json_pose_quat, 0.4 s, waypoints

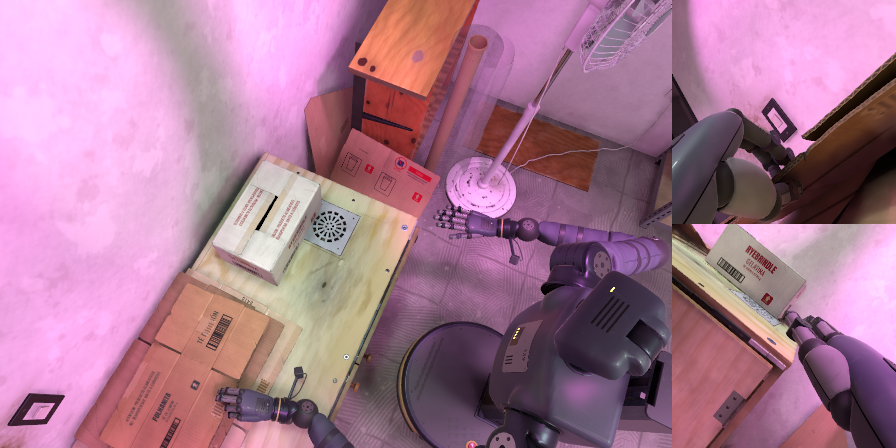R 336 -332 794, 57 16 -81, 78 22 59, 29, tips 55 104 74, 27 143 97, 4 153 102, -18 145 98, -40 123 85. L 718 416 875, 84 35 -42, -43 -6 -90, 2, tips 17 -38 124, 24 -56 125, 6 -55 122, -10 -43 56, -22 -42 51. Base. Camera 438 310 2161, 17 -34 -93, -89 -45 0
{"right": {"position": [0.336, -0.332, 0.794], "rotation": [0.186, 0.573, 0.759, 0.248], "gripper": 0.029, "thumb": [0.055, 0.104, 0.074], "index": [0.027, 0.143, 0.097], "middle": [0.004, 0.153, 0.102], "ring": [-0.018, 0.145, 0.098], "little": [-0.040, 0.123, 0.085]}, "left": {"position": [0.718, 0.416, 0.875], "rotation": [0.462, -0.676, 0.504, -0.275], "gripper": 0.002, "thumb": [0.017, -0.038, 0.124], "index": [0.024, -0.056, 0.125], "middle": [0.006, -0.055, 0.122], "ring": [-0.010, -0.043, 0.056], "little": [-0.022, -0.042, 0.051]}, "base": [0.000, 0.000, 0.000]}

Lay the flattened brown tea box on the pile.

{"right": {"little": [-0.040, 0.123, 0.084]}, "left": {"position": [0.696, 0.416, 0.852], "rotation": [0.440, -0.687, 0.524, -0.244], "gripper": 0.012, "thumb": [0.017, -0.032, 0.124], "index": [0.023, -0.064, 0.125], "middle": [0.006, -0.063, 0.124], "ring": [-0.010, -0.043, 0.057], "little": [-0.021, -0.042, 0.051]}}
